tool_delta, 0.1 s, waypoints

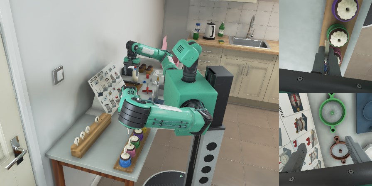R -33 688 1617, -1 100 0, 96 1 -29, 77. L -30 779 1082, 0 100 -1, 96 0 -29, 5. Camera 930, 2 47 89, 100 -4 0

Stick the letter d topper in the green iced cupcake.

R499501499499499500500 L499529504500500500495
